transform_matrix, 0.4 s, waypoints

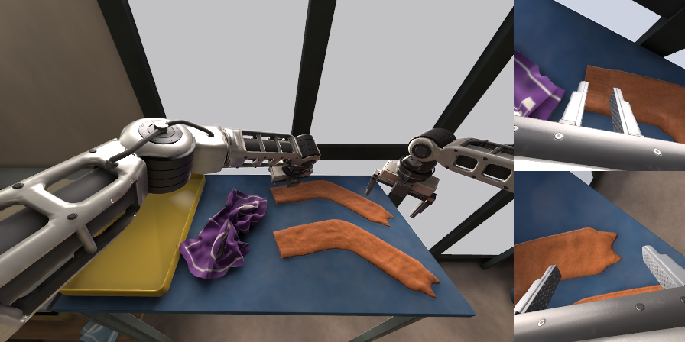R 485 -396 73, 11 -10 -99, -69 -72 0, 110. L 570 -83 75, 47 11 -88, 23 -97 0, 30. Base. Head 0 39. Camera 126 0 481, 78 0 -63, 0 -100 0
right matrix: 0.715 -0.691 0.109 0.485 -0.683 -0.723 -0.101 -0.396 0.148 -0.002 -0.989 0.073; gripper: 0.110
left matrix: 0.854 0.227 0.468 0.570 0.199 -0.974 0.110 -0.083 0.481 0.000 -0.877 0.075; gripper: 0.030
base: 0.000 0.000 0.000
head: 0.001 0.682

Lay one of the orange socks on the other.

right matrix: 0.715 -0.691 0.109 0.485 -0.683 -0.723 -0.101 -0.396 0.148 -0.002 -0.989 0.061; gripper: 0.077
left matrix: 0.854 0.227 0.468 0.570 0.200 -0.974 0.109 -0.083 0.481 0.001 -0.877 0.063
head: 0.000 0.681
